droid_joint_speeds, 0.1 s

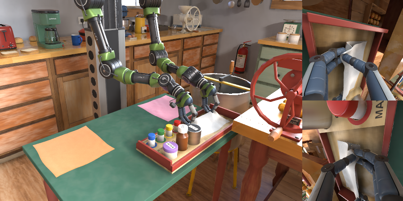R joints -17 12 81 -39 -30 -138, 693 -89 46, 50 -2 -87, -87 3 -50, 0, tips 0 0 140, 12 12 145, -12 11 145. L joints -16 14 79 -36 -29 -141, 708 99 49, 50 2 -87, 87 2 50, 0, tips 0 -15 135, 12 -25 145, -12 -24 146. Torso joints 601. Base. Camera 1218 -894 582, -64 65 -41, 70 71 2

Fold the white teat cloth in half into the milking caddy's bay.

[-0.03, -0.06, 0.09, 0.00, -0.05, 0.00, 1.00, 0.000, 0.000, 0.000, 0.000, 0.000, 0.000, 0.000, 0.000, 0.000, -0.03, -0.09, 0.17, 0.04, -0.08, -0.05, 1.00, 0.000, 0.000, 0.000, 0.000, 0.000, 0.000, 0.000, 0.000, 0.000, 0.000, 0.000, 0.000, 0.00]
